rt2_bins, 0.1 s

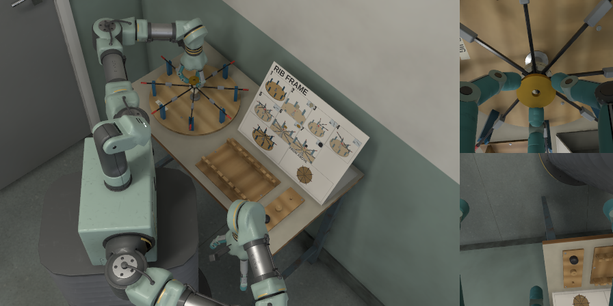R 327 -131 225, 0 0 -100, 0 100 0, 142, tips 0 -82 147, 71 41 147, -71 41 147. L 240 620 110, 0 0 -100, 51 86 0, 36, tips 0 26 146, 23 -13 146, -22 -13 146. Base. Camera 189 -698 1592, 9 55 -83, 100 -9 4

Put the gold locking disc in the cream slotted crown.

0 128 128 128 128 128 128 0 128 128 128 128 128 128 128 128 128 128 128 128 128 128 128 218 128 128 128 128 128 128 128 128 128 128 128 128
